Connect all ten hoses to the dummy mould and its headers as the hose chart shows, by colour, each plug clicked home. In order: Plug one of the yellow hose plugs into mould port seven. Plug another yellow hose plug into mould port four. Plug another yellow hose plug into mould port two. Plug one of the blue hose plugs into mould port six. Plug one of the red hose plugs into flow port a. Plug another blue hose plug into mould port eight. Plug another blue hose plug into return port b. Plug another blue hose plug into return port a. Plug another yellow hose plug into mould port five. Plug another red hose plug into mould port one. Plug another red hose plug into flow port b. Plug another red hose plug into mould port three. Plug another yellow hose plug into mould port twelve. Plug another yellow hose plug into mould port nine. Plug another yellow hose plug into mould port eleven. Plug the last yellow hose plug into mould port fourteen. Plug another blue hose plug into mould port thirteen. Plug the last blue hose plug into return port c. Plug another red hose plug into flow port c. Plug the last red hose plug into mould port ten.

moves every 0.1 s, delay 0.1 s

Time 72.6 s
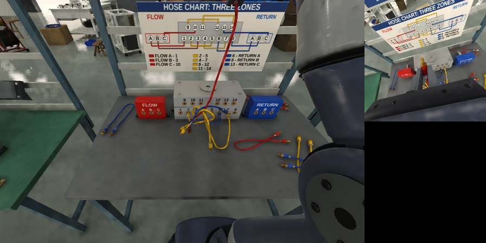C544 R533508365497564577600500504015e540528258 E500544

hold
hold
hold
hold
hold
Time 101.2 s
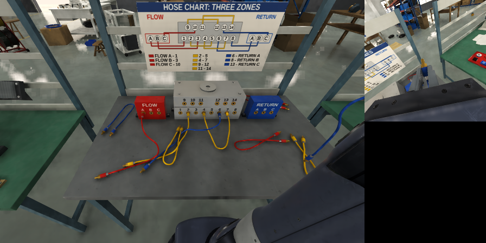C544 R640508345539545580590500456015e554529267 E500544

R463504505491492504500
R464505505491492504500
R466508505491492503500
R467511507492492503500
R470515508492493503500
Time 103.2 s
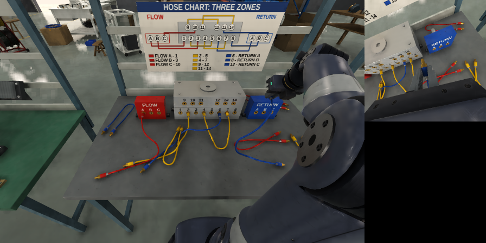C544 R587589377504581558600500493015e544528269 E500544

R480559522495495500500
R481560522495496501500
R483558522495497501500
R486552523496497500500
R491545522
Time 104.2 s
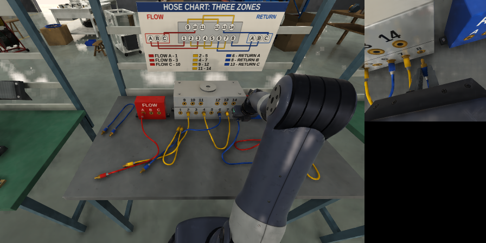C544 R576635398500587549600500501015e553539300 E500544

hold
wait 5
R501499499
hold
hold
hold
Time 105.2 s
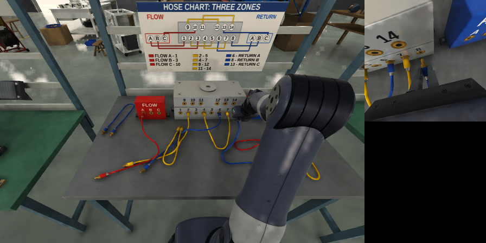C544 R577635398500587550600500501015e553539300 E500544

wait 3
R500499504497500500500
R500499509495500500500
R500500511
R500500509499500500500
R500499508
R500499508
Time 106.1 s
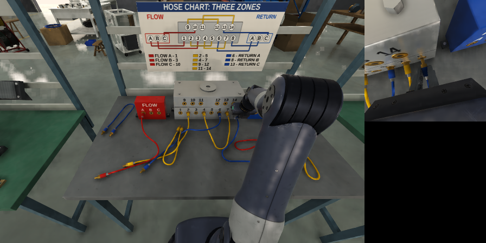C544 R576635402500589545600500501015e554541305 E500544

hold
R500499503
hold
hold
R500499506
R500499510
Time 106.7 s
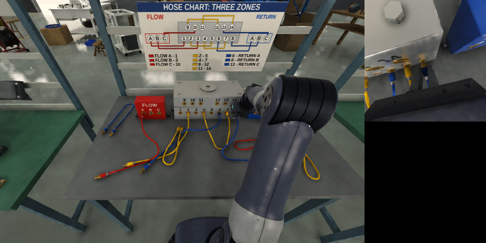C544 R577635404500589545600500500015e554542307 E500544

R500499511
R500499513
R500500513
R500499508
R500499504
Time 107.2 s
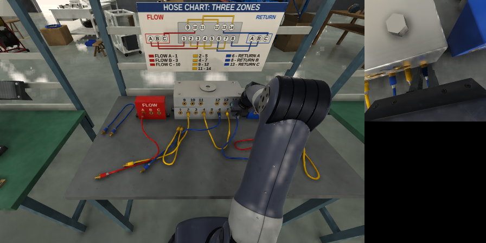C544 R576635406499590543600500501015e554543309 E500544

R500499500
R500499498
R500499497
hold
hold
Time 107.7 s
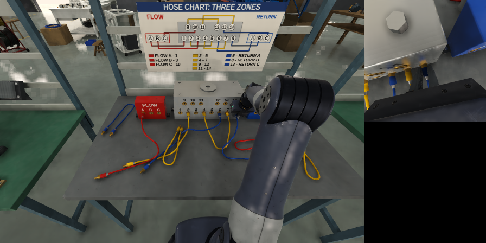C544 R577635405500589545600500500015e554542307 E500544

R500499499
hold
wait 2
R500499499500500500511
hold
hold
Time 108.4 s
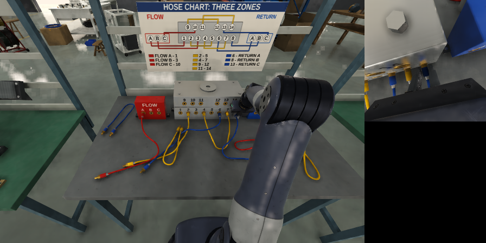C544 R577635406500589545600500500026e554543307 E500544

hold
R500495497
R501485493500501500500
R504477485500505500506
R510474473500514500500
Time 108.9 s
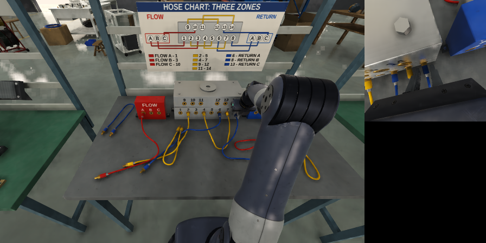C544 R577629402501589545600500497030e553540303 E500544

R515479464501523499500
R519489459501529499500
R521497457501532499500
R521500456501532499500
R521500456500532499500
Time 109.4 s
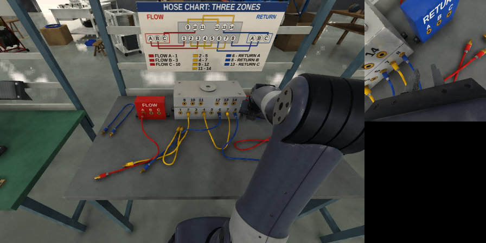C544 R587624381524588541586500448032e548532286 E500544

R522500455500533499500
R522500455500534499500
R521501454500534498500
R520504455500532498500
R519507456500531499500
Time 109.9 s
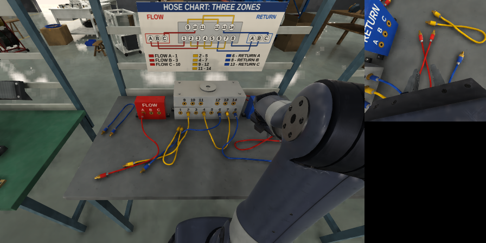C544 R598624357545587520541500409032e546530277 E500544

R517510459500529499500
R514511465500525499500
R511511471499520499500
R508510478499516499500
R505508485500511499500
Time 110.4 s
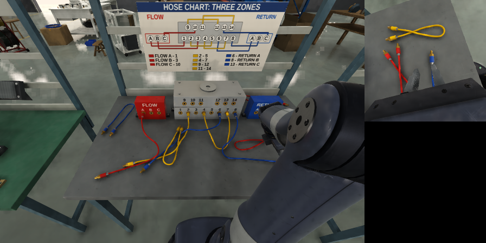C544 R605630340550587499499500400032e547530277 E500544

R503504493
R501501498
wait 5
R500500500
hold
hold
R508508498500504501497
R516517496500508501497
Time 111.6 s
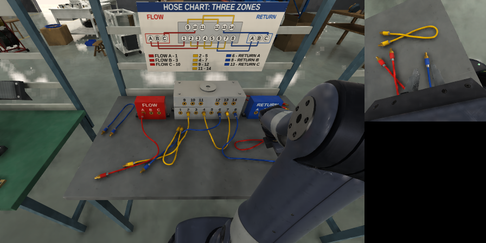C544 R606632338550587497494500400032e548530279 E500544

R519524496500509501500
R516527496500507501500
R510523497500504501500
R503516498
R500507499
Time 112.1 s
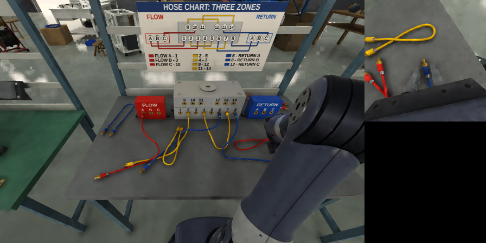C544 R613644336547588491482500402029e555534288 E500544

hold
R500500500
R500500500500500500471
hold
hold
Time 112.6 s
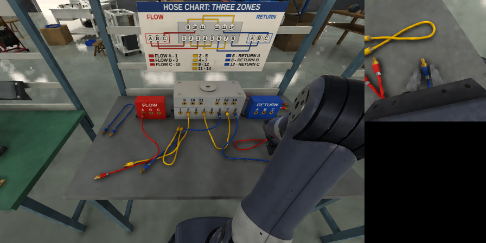C544 R613646336547588491482500402017e556534289 E500544

hold
hold
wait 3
R500487500
R500473503500498500500
R501460510500490500500
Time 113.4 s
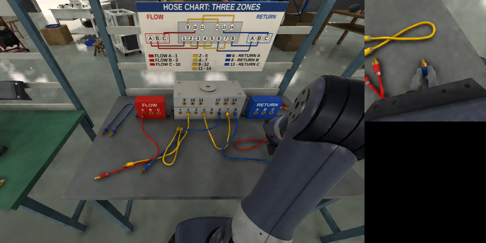C544 R613642336547588491482500402014e554533286 E500544

R503453519500482500500
R504460528500474500500
R505473534500469500500
R505485538500466500500
R504492538501466500500
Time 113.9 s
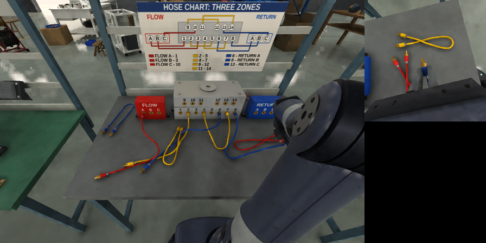C544 R615623350547587512525500403014e551531279 E500544

R504497537501466500500
R503499537501465500500
R502500536501466500500
R502501536501465500500
R502502535501465500500
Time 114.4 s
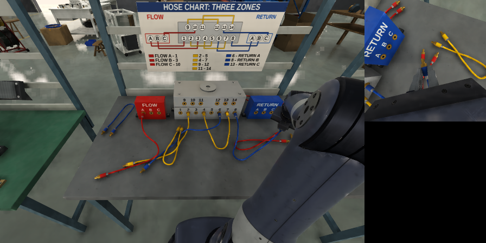C544 R617621370531587538578500437014e557533286 E500544

R501503535501465501500
R501507535500467501500
R500512534500470500500
R500519532501477500500
R500523527501486500500
